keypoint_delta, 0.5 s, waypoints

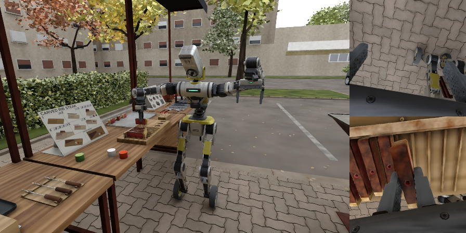R -259 391 1391, 0 100 0, 17 0 98, 19. L 414 195 1050, 0 100 0, -94 0 35, 110. Base. Camera 518, 0 26 97, 100 1 0

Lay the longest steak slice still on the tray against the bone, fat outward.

R501529503497501505504501494 L500500500 B500500500
